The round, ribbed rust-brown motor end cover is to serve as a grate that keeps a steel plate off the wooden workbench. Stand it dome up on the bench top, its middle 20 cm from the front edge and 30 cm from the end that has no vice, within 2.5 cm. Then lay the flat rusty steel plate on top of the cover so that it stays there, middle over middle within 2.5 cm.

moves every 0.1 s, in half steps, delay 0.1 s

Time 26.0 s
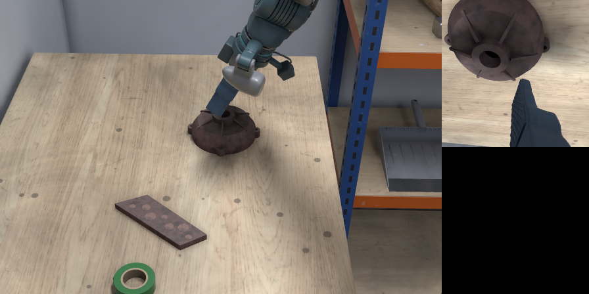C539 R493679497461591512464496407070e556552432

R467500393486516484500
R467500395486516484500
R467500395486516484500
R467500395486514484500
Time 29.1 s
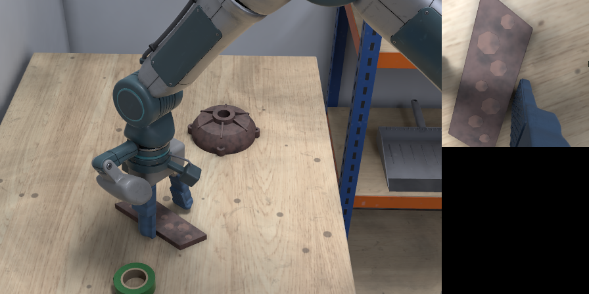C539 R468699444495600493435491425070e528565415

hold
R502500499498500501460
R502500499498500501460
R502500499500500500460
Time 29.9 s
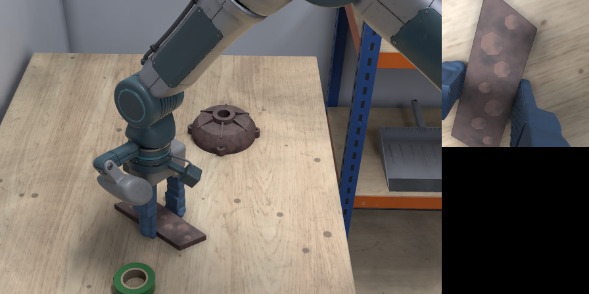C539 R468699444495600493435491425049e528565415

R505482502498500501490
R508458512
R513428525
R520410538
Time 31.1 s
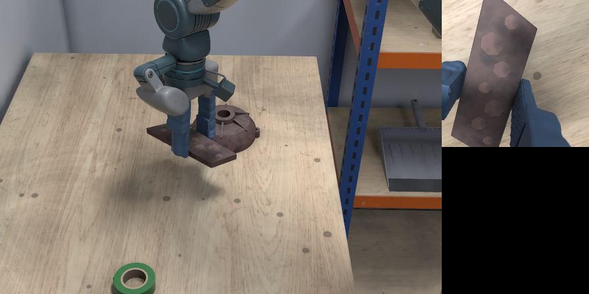C539 R483681478494600492435490425049e543561430

R548498602
R546498594
R538500578
R528506556
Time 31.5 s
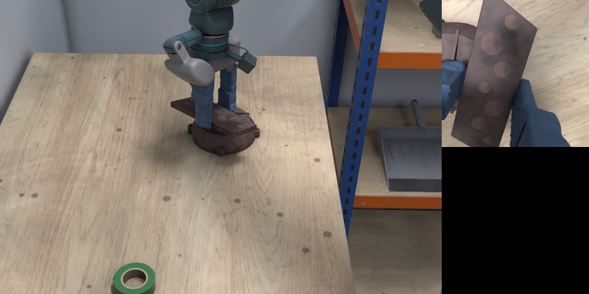C539 R492682498494599492435490425049e547568440

R518514532
R508520512
R503520501
R500512500
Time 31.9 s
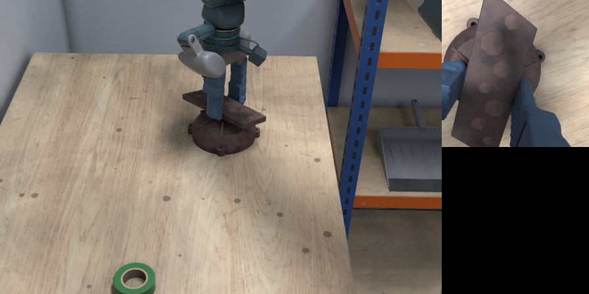C539 R495687505494600492435490425049e547572444

R501502497
R501502497
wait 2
R501506497500500500516
hold
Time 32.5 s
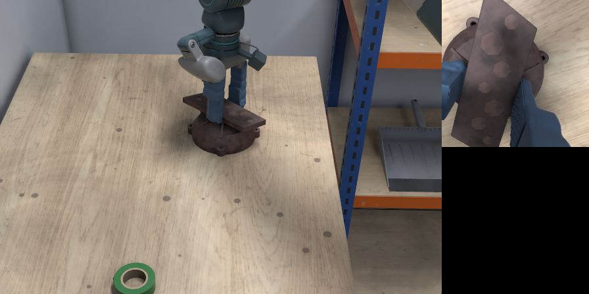C539 R495687505494600493435491425049e547572444

hold
hold
hold
hold
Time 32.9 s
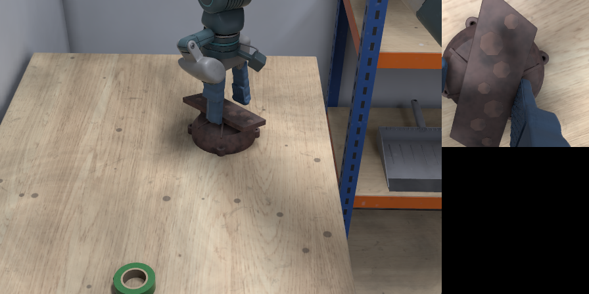C539 R495687505494600493435491425066e547572444

R501496497
R501488496
R500470494
R499450490
R504438482
R517436469
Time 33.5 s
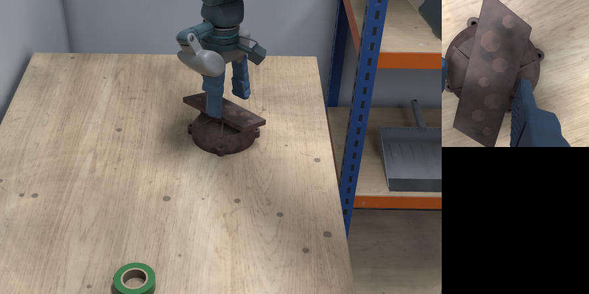C539 R495681504494600493435491425066e549567441

R530434458
R537430449
R541430448
R538436451
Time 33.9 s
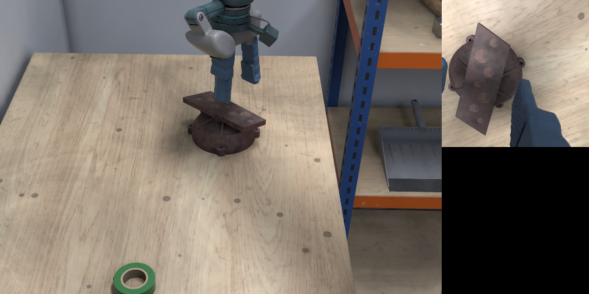C539 R501667496494600493435491425066e556553432

R531450462
R520466474
R512482485
R506492492
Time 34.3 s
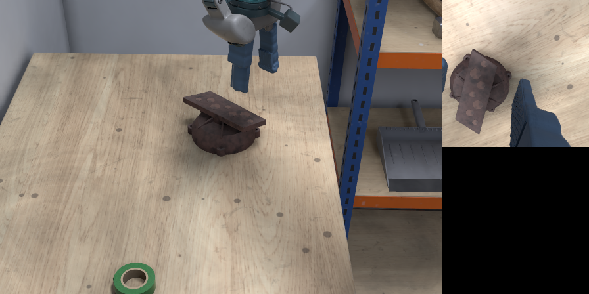C539 R507658489494600493435491425066e560546426

hold
hold
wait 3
R499498496
hold
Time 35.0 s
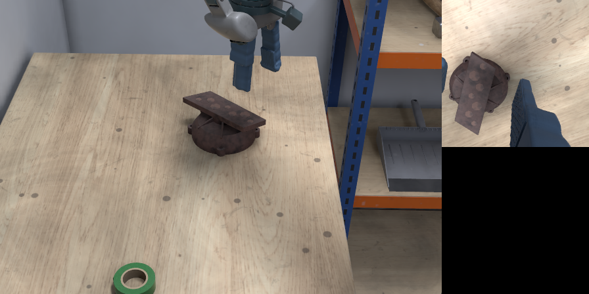C539 R507658488494600493435491425066e560546426

hold
R501496497
hold
hold
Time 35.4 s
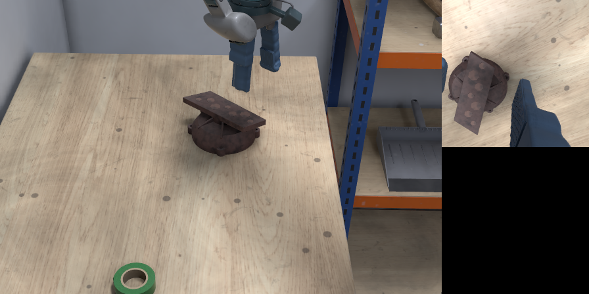C539 R507658488494600493435491425066e560546426

R501498497
hold
hold
hold
